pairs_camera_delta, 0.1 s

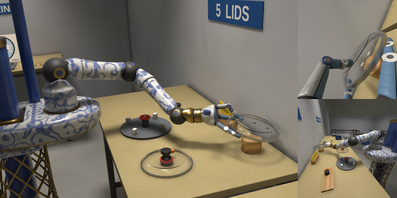R 360 65 1296, 94 -3 -34, 14 94 30, 114, tips 0 8 129, 81 49 141, -78 49 142. Base. Camera 667, -7 -94 -33

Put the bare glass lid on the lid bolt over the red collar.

position x=-3 y=-10 z=-3 rotation rx=-0.1 ry=+0.1 rz=-0.4 grip=-3 thumb thumb_x=+0 thumb_y=+14 thumb_z=-18 index index_x=-4 index_y=-13 index_z=+5 middle middle_x=+3 middle_y=-12 middle_z=+5 | base forward=+0 left=+0 turn_left=+0.0
